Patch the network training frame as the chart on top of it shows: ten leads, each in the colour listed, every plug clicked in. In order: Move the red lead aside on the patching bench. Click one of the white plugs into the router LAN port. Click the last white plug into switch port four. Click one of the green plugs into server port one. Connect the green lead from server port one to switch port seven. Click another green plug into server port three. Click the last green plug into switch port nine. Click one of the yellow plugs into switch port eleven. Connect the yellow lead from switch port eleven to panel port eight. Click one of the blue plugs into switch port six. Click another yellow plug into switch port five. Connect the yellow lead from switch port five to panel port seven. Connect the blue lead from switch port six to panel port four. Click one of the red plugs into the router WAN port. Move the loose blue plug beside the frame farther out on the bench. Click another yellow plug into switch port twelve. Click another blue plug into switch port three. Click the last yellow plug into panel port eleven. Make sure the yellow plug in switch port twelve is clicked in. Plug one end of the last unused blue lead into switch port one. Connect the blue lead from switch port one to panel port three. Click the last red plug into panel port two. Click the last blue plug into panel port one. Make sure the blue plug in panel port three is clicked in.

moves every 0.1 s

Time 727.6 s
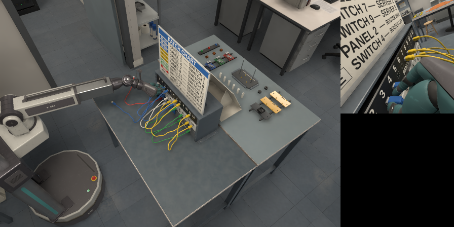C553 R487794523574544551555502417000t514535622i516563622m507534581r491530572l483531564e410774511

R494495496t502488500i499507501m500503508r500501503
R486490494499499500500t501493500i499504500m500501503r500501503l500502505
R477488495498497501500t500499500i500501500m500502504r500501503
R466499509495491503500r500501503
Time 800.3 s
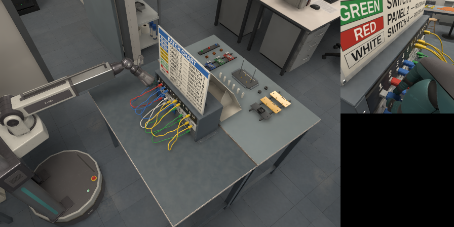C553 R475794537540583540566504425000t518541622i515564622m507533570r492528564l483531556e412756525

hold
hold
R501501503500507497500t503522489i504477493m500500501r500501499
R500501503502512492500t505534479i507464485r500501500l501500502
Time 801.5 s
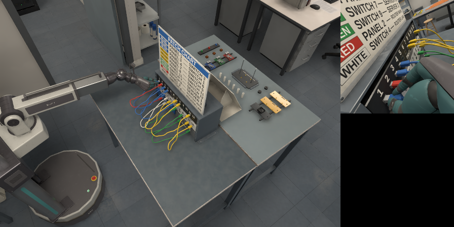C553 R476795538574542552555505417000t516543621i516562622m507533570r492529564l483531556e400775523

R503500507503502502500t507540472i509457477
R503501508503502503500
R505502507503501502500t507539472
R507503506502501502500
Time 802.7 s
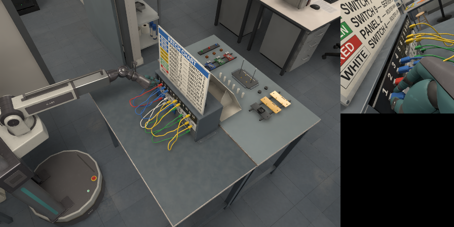C553 R477794540575542551551513415000t513546620i515568623m507533570r492529564l483531556e402773526

hold
R505502504
hold
hold
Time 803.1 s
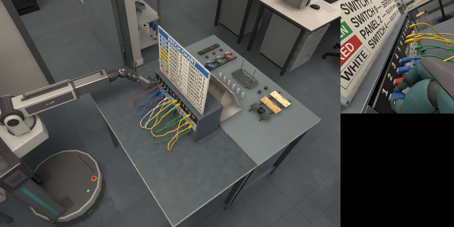C553 R477794540575542551551513415000t513546620i515568623m507533570r492529564l483531556e402773526

R504503501495496497500
R502503498490493494500
R500502497493495496500
R499501496
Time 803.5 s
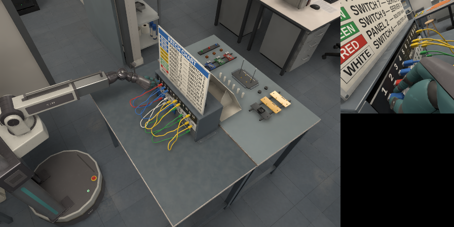C553 R477794539574542552556502417000t515545620i515567623m507533570r492529564l483531556e401775524

hold
hold
hold
hold
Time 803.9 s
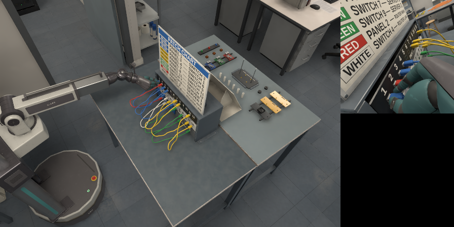C553 R477795539574542552557502418000t515545621i515567623m507533570r492529564l483531556e400775523

R499500497t507537474i509453477l500500501
Rt505526483i507462485m500500503r500500503l500500502
R498499497t501503496i502483496m500500508r500499506l500500509
R498498497t500486501i500499500m500502510r499501509l500501512
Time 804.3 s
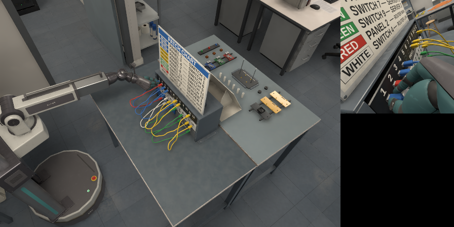C553 R477795539574542552557502418000t516543621i515566623m507533571r492529566l483531557e400775523

R496498497t499485501i499503500m500502507l500501507
R494495495t499486501r499501504
R488489491499500500500t500493500i500503500m500502507r500501503l500501502
R483485485497499503500t500499500i500501500m500501503r500501503
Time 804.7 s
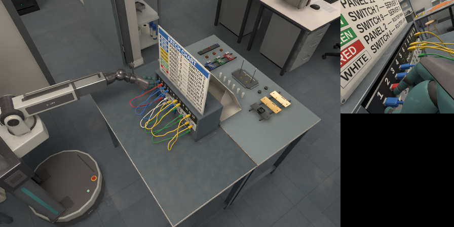C553 R474792536574543552557502418010t515526622i515568623m507535581r491530575l482531566e397773521

R480487474490495510500m500501503l500501502
R480492466484491516500m500501502r500501502l500501504
R481495465482488519500
R482497466481488520500m499500502l500500502
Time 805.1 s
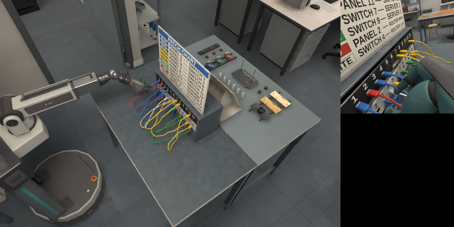C553 R464789523557566548566498425010t515527622i515568623m507536585r491531578l482532570e393761508

R482497466480488520500
R483498467481488519500m500500501
R485499471483490518500
R488499477486492515500
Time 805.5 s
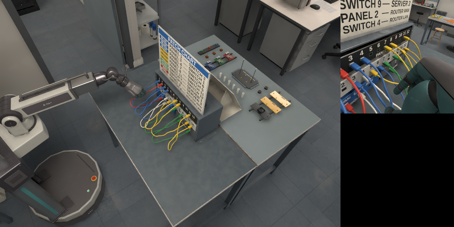C553 R455788508528590534578498438009t515528622i515568623m506536587r492531579l482532570e394750498

R494499487492495509500
hold
R501500500499500501500
hold
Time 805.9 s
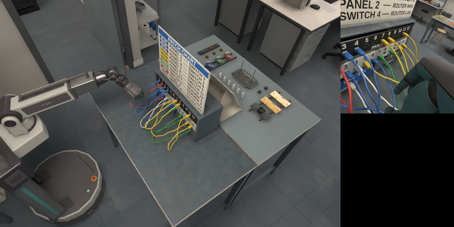C553 R453788504520594528581500441009t515528622i515568623m507536587r492531579l482532570e395747496

R502500502501501499500t500502500
R511500507506504493500t500503500i500497500
R522500512513509486500t500503500
R530500516518512481500t500504499r500500499
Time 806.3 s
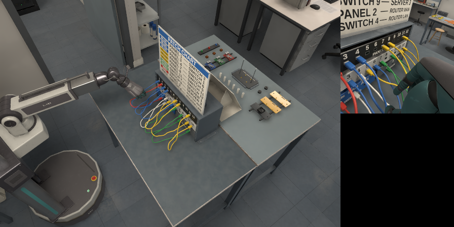C553 R458788507531588535577498436006t515530622i515566623m507536587r492531579l482532570e396750497

R534500519521514477500t502517494i503484496m500499497r500499497l501500498
R537501520522515476500t500502500i500497500m499500500r500500499l500500501
R537502521521515477500t500496501i500503500m500500501l500500501
R534508522516511482500t499491503
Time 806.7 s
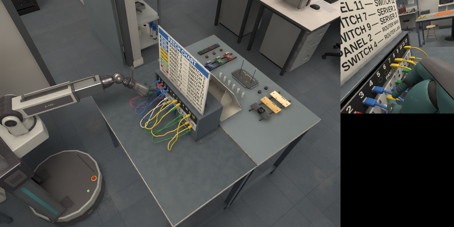C553 R475787515565559548560498420000t516536621i516561622m506536586r492531578l482532570e401763504

R529513520510506489500
R517509512505502495500
hold
R500500501
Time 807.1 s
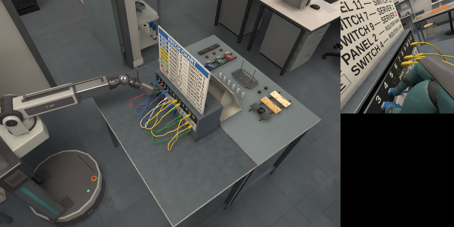C553 R483790521573547550556500417004t515531622i516564623m507536587r492531578l482532570e406770509

hold
R501501501
R504505502
R506510504
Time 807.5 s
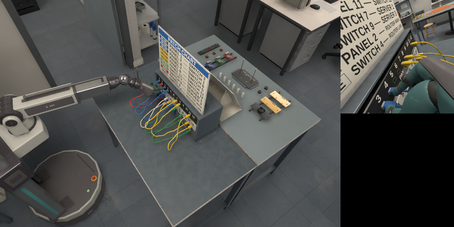C553 R484791521573547550556500417004t515531622i516564623m507536587r492531578l482532570e407771509

R504511504
R501510502500501500500
R500507500
R501504500
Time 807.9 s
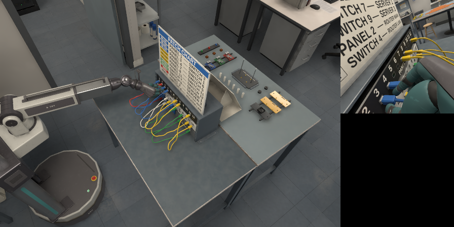C553 R485795522573547549556500417003t515532622i516564623m507536587r492531578l482532570e408774510

R501502501
hold
Rt499498500
hold
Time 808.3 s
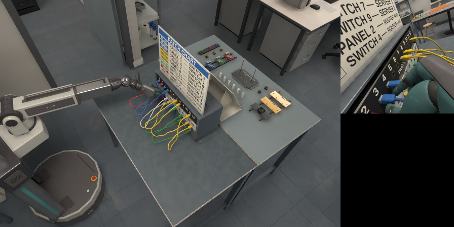C553 R485796522573547549556500417003t515532622i516564623m507536587r492531578l482532570e408775510

hold
hold
Rt500497501
R500500501
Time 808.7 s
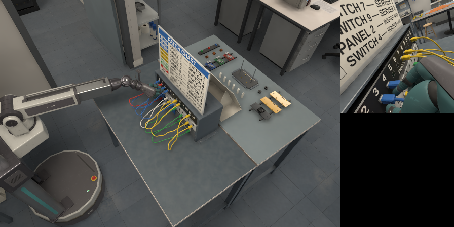C553 R485796522573547549556500417003t515532621i516564623m507536587r492531578l482532570e408775510

hold
hold
hold
Rt500497501
Rt500502500i500497499
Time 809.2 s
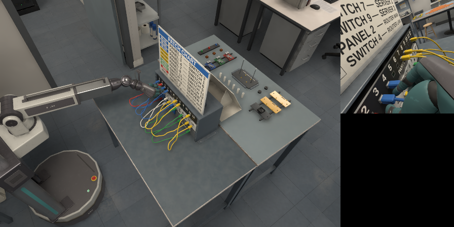C553 R485796522573547549556500417003t515532622i516564623m507536587r492531578l482532570e408775510

Rt500504500i500495499
Rt500505500i500498500
Rt500504500i499506501
Rt500501500
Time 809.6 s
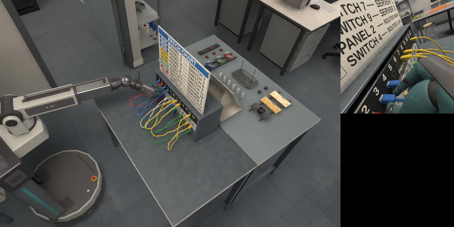C553 R484796522573547549556500417000t515536622i515565623m507536587r492531578l482532570e408775511

Rt502517493i502485496m500500498r500499498l501500499
Rt504531484i506466488m500498496r500499496l501499497
Rt507539474i509457478m500498496l502499496
Rm500498496r500499496l502499496
Rt507539474i509459477m500498496r500499496l502500496
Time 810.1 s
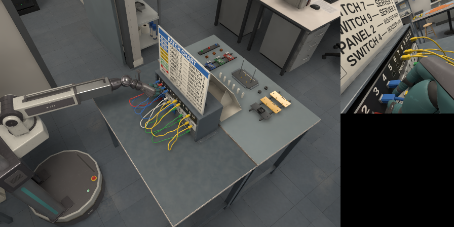C553 R485796522573547549556500417000t515539621i516561622m506535584r492530574l483531566e408775511

R501499501501500500500t507539474i509458477m500498496r500499496l501500496
R503499502503501502500t507540474m500498496r500499496l501499496
R503499504504503503500m500499496r500499496l501499496
R503499506504503503500m500499496r500499496
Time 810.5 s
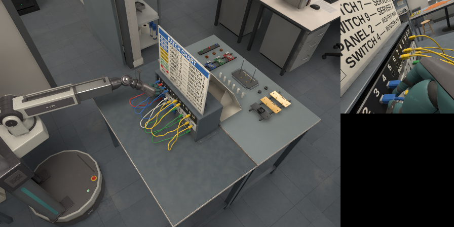C553 R485795522573547549554505416000t514540621i516561622m506534581r492529570l484530561e409773511

R504499508504502503500m501499496r500499496l500500498
R503500509504502502500m501499496r500499496
R504502509504502502500
R506503507503501502500m500499496r500500497l500501499
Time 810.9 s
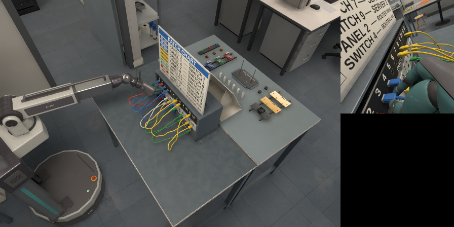C553 R485795523574547549550512414000t513541620i516563622m507534579r492528567l483530558e410772513

R507502505502500501500
R509501503m500499496r500500497
R508500504m500499496r500501498
R506500507
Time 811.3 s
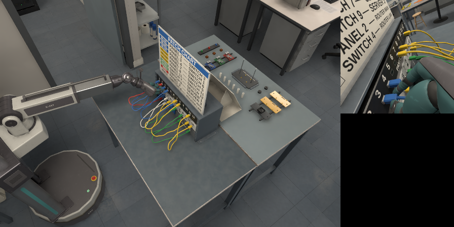C553 R485795523573547549549514414000t511542620i516563622m507534575r492528565l483531557e411771513

R505500509t511537475m500499496r500501498l501500500
R504502510
hold
R506502506500499500500i510454476m500499498
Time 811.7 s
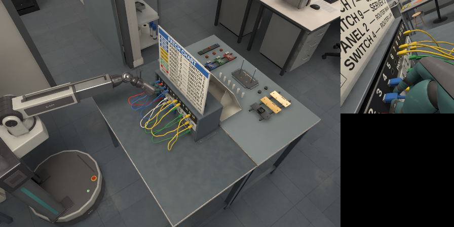C553 R485795524574547549548513414000t511543619i515565623m507533572r493529564l483531556e410771514

hold
hold
R505502502495495496500
R503503498490492493500
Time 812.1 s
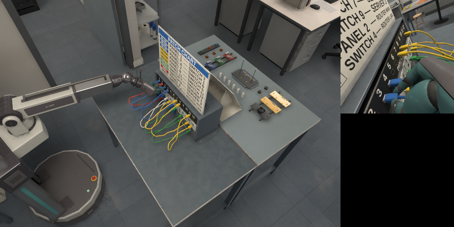C553 R485795524573547549551510414000t511543620i515565623m507533571r493529564l483531556e410772513

R500503497492494495500
R499502498
R499501498
hold
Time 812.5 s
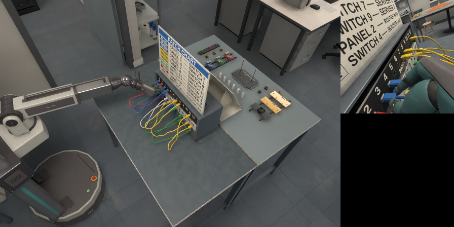C553 R485795523573547549555502417000t514542620i515564622m507533570r493529564l483531556e408774511

hold
hold
Rt507533478i508458479m500500501r499500500l500500502
R499499498t504518491i505473491m500502505r499500503l500501504
Rt502497500i501492499m500501510r499501511l500501511
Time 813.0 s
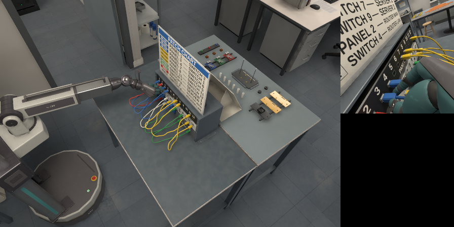C553 R485795523573547549555502417000t514541621i515564622m507533572r492529565l483531558e408774511

R498498498t501490501i500501500m500501508r499501508l500500508
R497497498t501490501m500503509l500500505
R495495497t501492501m499503508r500501503l500501502
R487487497t500497500r500501503l500501502
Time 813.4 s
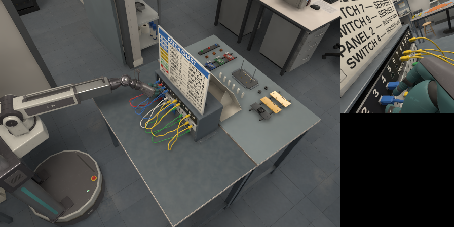C553 R483794522573547549555502417005t515530622i515564622m507536584r491530574l482531566e407773510

R480481499500500499500t500501500r500501503l500501502
R486489513499499499500m500500501r500501502l500501504
R498500525
R503504520
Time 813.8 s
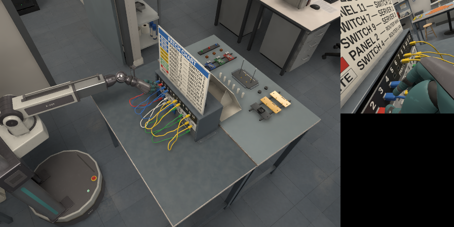C553 R478790526573547549556500417004t515531622i515564623m506536587r491532578l482532569e402769514

hold
R500500501l500500501
hold
R500500501
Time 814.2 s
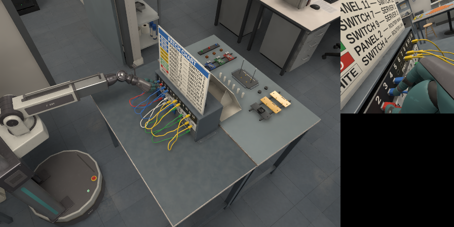C553 R478790528573547549556500417004t515531622i515564623m506536587r491532578l482532570e402770515

hold
R501501501
R506507503
R510513505
R508513504
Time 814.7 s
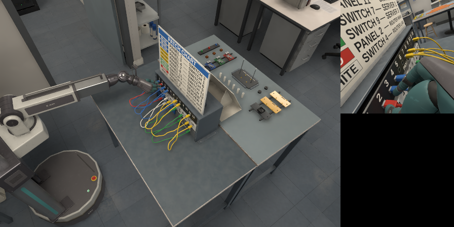C553 R480793529573547550556500417004t515531622i515564623m506536587r491532578l482532570e404772516

R503510501
R500507500
R500505500
R501503501t498498500
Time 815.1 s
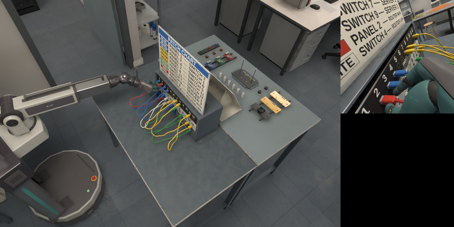C553 R481796529573547550556500417003t516532622i515564623m506536587r491532578l482532570e405775516

Rr500499500
hold
Rt499498501
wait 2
Rt499498501r499500499
R500500500
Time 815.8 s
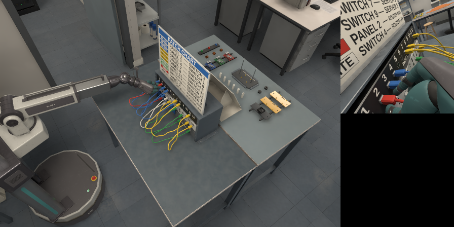C553 R481796529573547550556500417004t514532622i515564623m506536587r491531578l482532570e405775516

R497496498t500497500
R493492496r500500499
R488487492t501500500
R485483490
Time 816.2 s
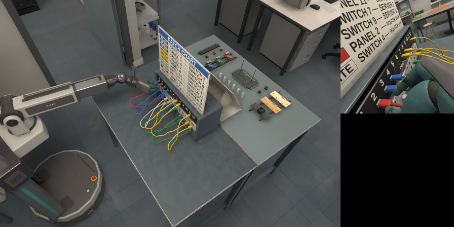C553 R477792527573547550556500417006t515529622i515564623m506536587r491531578l481532570e401772514

R484482489t500502500
R486485490r501500500
R492491494
R498497499
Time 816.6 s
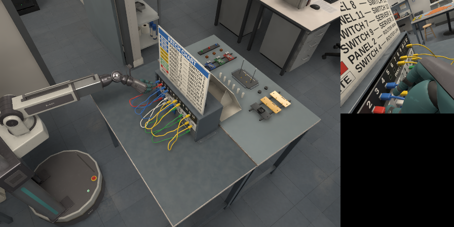C553 R472786523573547550556500417004t515531622i515564623m506536587r492531578l482532570e395767510

hold
Rr499500500
R498500499499500500500t500499500i500501500
R488495495497497502500t500495500i499505501
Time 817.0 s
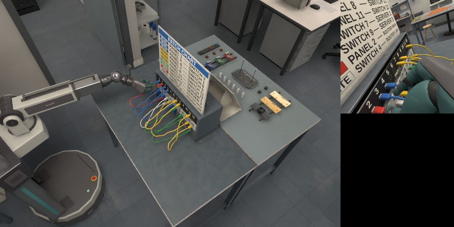C553 R471786523573548549556500417005t515530622i515565623m506536587r491531578l482532570e395767510

R477488491496493504500t500492500i499508501
R469483487495491506500t501490499i500510500
R464482486493489507500t500489500i500511500
R462481485492488508500t500488500i500511500
